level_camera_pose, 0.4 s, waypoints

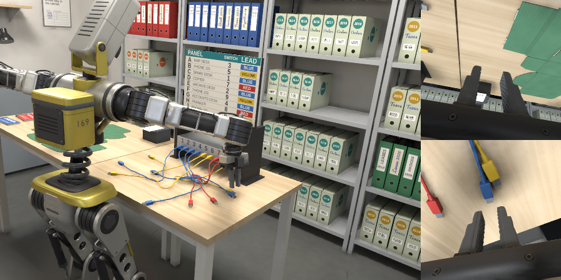R 137 587 1314, 12 98 -17, 83 0 56, 20. L -545 463 1687, 32 87 38, -76 0 65, 29. Base. Camera 647, 2 30 95, 100 -7 0
R534647578512598483583500556020 L364616672532587538424500565029 B500500500

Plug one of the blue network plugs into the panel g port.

R535658577512598483582500557020
